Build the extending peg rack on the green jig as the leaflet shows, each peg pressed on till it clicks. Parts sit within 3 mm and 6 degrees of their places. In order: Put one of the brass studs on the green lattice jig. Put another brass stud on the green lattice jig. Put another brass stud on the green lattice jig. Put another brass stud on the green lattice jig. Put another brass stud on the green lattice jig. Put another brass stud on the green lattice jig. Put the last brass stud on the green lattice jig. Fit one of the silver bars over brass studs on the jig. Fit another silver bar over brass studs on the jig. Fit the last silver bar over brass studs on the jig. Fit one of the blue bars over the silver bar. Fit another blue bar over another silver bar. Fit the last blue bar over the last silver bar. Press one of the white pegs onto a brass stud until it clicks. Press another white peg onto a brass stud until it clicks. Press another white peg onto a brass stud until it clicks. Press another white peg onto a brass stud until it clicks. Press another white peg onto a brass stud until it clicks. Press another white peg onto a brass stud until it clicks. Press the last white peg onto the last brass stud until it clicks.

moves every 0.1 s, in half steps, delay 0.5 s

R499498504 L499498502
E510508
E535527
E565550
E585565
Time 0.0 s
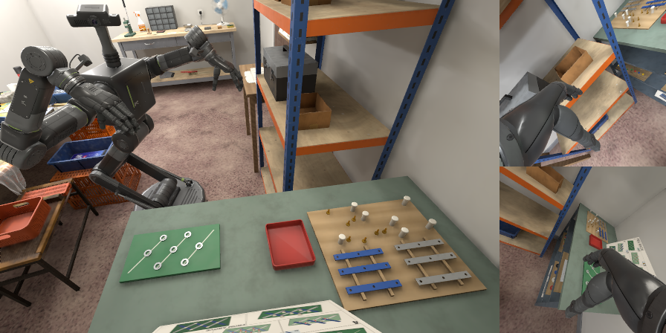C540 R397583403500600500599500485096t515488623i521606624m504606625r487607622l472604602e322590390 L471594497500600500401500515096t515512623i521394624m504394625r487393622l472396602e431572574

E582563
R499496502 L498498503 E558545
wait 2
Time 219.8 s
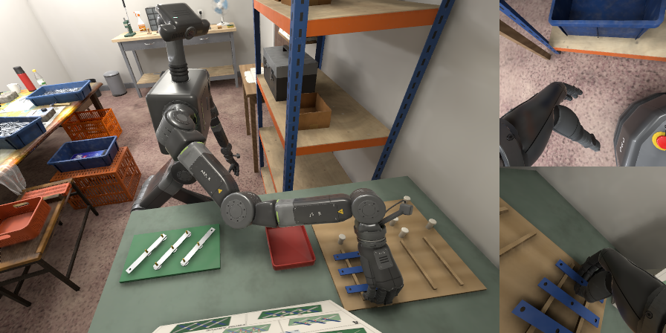C540 R572654310500600500523500403014t516531624i521562625m504559626r488560622l472562609e490622350 L452782561475584452444446436096t515512623i521394624m504394625r487393622l472396602e431654567

R500488500
R500480500
R501470502
R499454508
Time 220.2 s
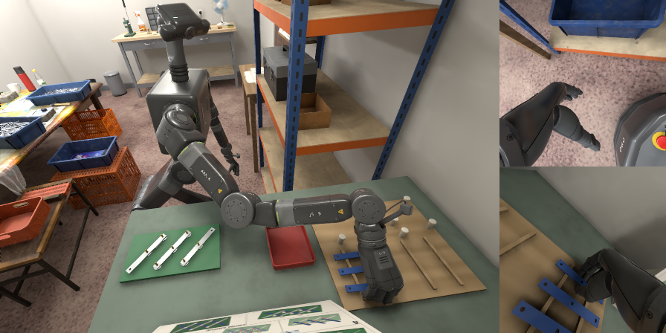C540 R572654310500600500523500403013t516532624i521561625m504558625r488555622l472557609e490622350 L452782561475584452444446436096t515512623i521394624m504394625r487393622l472396602e431654567

R497442520500504500500
R490450553500512500500
R485466586500518500500e508508511
R479484613500522500500
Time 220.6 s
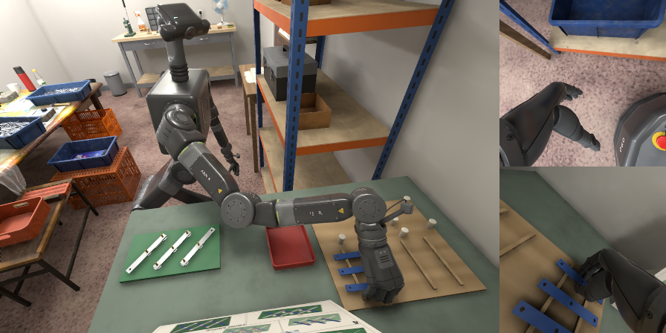C540 R572652310500600500523500403012t516532625i521560625m504558626r487555622l472555609e491622349 L452782561475584452444446436096t515512623i521394624m504394625r487393622l472396602e431654567

R479492616501522502500
R482498593501518502500e508504511
R492496569500510500500e500464480
R492498546500508500500e491430454
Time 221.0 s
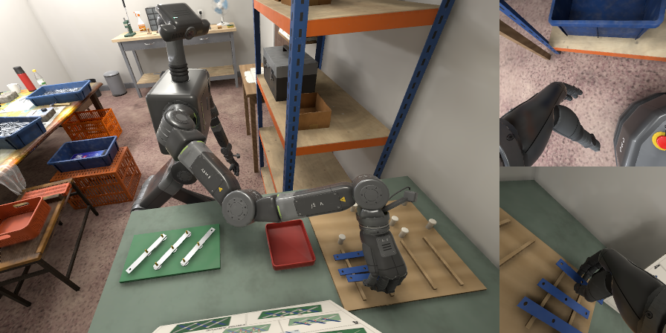C540 R572643314500600500520500402012t516532625i521560625m504558626r487555622l472555609e492619350 L452782561475584452444447436096t515512623i521394624m504394625r487393622l472396602e431654567

R489502538501508502500e494430459
R488504537502510503500e500440473
R489500546501510502500e506442485
R488498567503514500500e514428492
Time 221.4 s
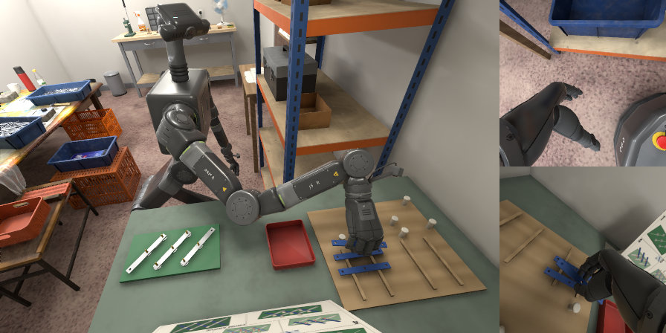C540 R568641335501600500507500400012t516532625i521560625m504558626r487555622l472555609e493623353 L452782561475584452444446436096t515512623i521394624m504394625r487393622l472396602e431654567

R483498585503516500500e521418502
R481498594501518502500e532418516
R480498597501520502500e535424526
R483498590501518502500e534438532
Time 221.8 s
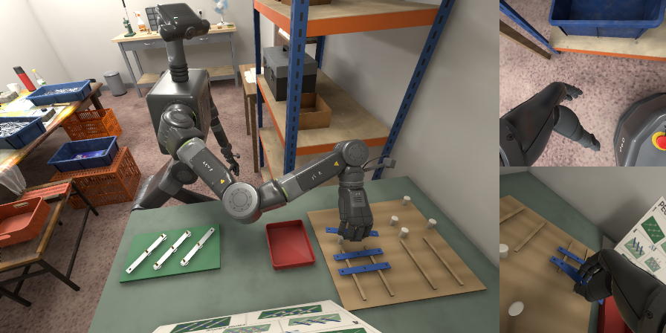C540 R566641343500600500502500400012t516532625i521560625m504558626r487555622l472555609e492612346 L452782561475584452444447436096t515512623i521394624m504394625r487393622l472396602e430654567

R485498576501516502500e528454531
R490498550e520472523
R495500524
hold
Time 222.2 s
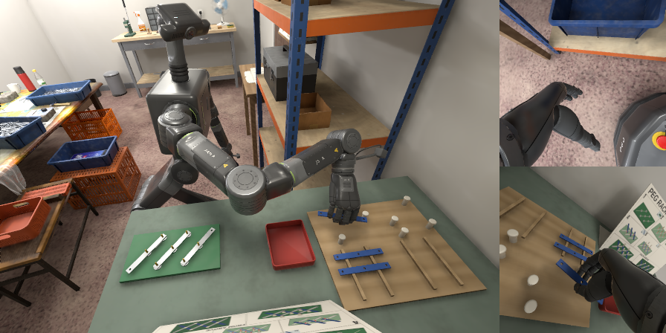C540 R564641355500600500494500400012t516532625i521560625m504558626r487555622l472555609e496598346 L452782561475584452445446436096t515512623i521394624m504394625r487393622l472396602e431654567

R500498500
hold
B498500499
B491501491
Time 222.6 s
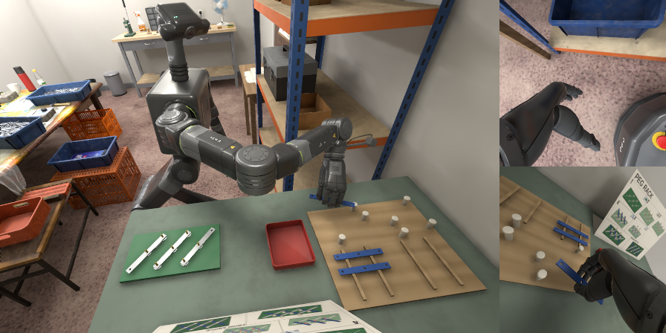C540 R560641372500600500482500402012t516532625i521560625m504558626r487555622l472555609e501588352 L452782561475584452444446436096t515512623i521394624m504394625r487393622l472396602e431654567

B479503478
B466505463
B454507452
B445509443
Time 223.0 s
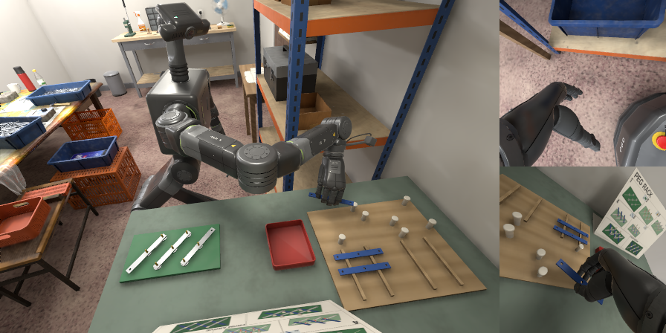C540 R560641373500600500482500402012t516532625i521560625m504558626r487555622l472555609e502588352 L452782561475584452444446436096t515512623i521394624m504394625r487393622l472396602e431654567

B439511436
B438511433
B439511434
B442510438
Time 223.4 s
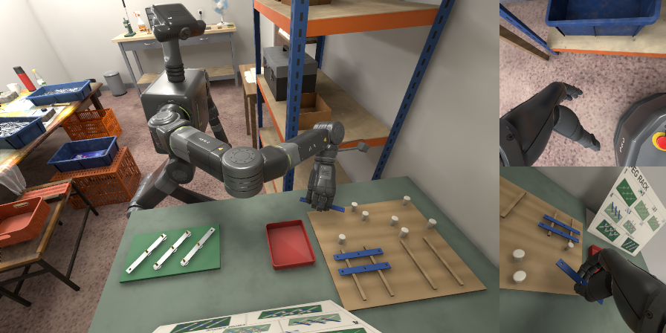C540 R548642366499600500476500403012t516532625i521560625m504558626r487555622l472555609e488588349 L450783560472584453441446440096t515512623i521394624m504394625r487393622l472396602e429654568

B449509447
B458507455
B471504469
B484502482
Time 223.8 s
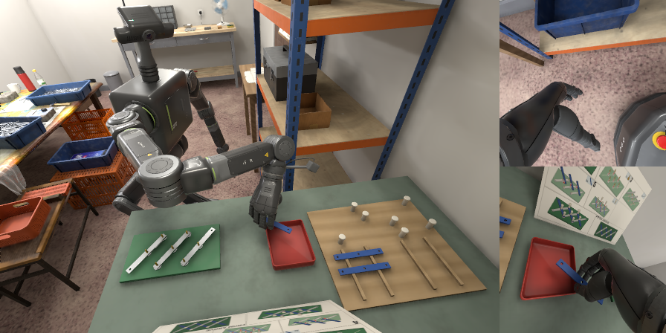C540 R504641351500600501460501409012t516532625i521560625m504558626r487555622l472555609e443588345 L443782559464584459431447451096t515512623i521394624m504394625r487393622l472396602e424654570

hold
hold
hold
hold
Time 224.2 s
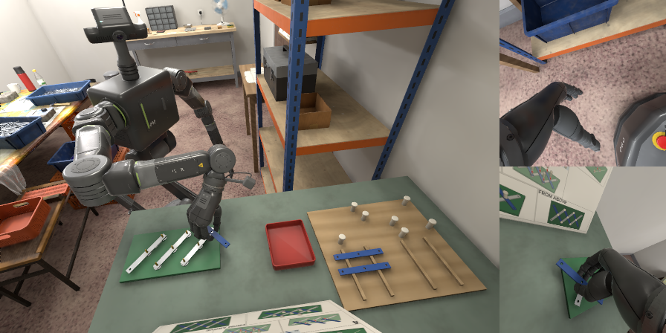C540 R463641344500600500446501416012t516532625i521560625m504558626r487555622l472555609e403588348 L437782560458584465424447463096t515512623i521394624m504394625r487393622l472396602e420654574

hold
hold
hold
hold
